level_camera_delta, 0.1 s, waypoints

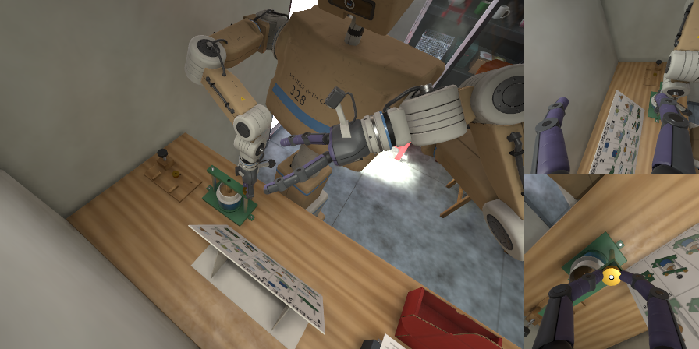R 13 724 460, 0 100 1, 26 1 -97, 21, tips 0 -19 145, 0 18 145. L 64 343 281, -81 58 6, 26 26 93, 126, tips 0 75 146, 0 -74 147. Base. Camera 902, 7 81 59, 100 -9 0

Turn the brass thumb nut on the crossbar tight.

R499500500500501500496t500499500i500501500 L499500500500500500500 B501500499
